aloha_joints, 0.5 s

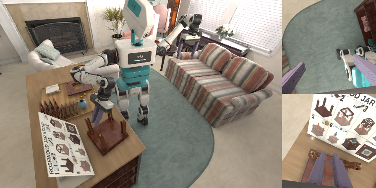R joints 89 51 -74 86 60 -109 85, 556 -429 1068, 18 -42 -89, -86 -50 6, 19. L joints 8 137 23 104 -35 102 -153, 298 324 1266, 0 0 -100, 0 -100 0, 128. Torso joints 391. Base. Camera 1061 -381 1716, -68 31 -67, 36 93 6
[0.143, 2.389, 0.407, 1.821, -0.615, 1.780, -2.665, 1.00, 1.561, 0.889, -1.291, 1.502, 1.051, -1.903, 1.488, 0.15, 0.391, 0.000, 0.000, 0.000]

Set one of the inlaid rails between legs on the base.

[0.143, 2.389, 0.407, 1.820, -0.616, 1.780, -2.665, 1.00, 1.559, 1.284, -1.252, 1.843, 1.296, -1.906, 1.158, 0.15, 0.390, 0.000, 0.000, 0.000]
